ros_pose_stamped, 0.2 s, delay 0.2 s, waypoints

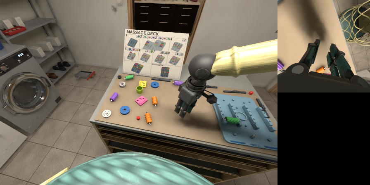R 484 -62 99, 0 -1 -100, -82 57 -1, 33. Camera 125 27 538, 65 23 -73, 34 -94 0
pose: {position: {x: 0.4835, y: -0.0619, z: 0.0993}, orientation: {x: 0.462, y: -0.887, z: 0.004, w: 0.000}}
gripper: {position: 0.0329}

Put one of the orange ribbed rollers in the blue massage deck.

pose: {position: {x: 0.4548, y: 0.0463, z: 0.0914}, orientation: {x: 0.283, y: -0.959, z: -0.003, w: -0.002}}
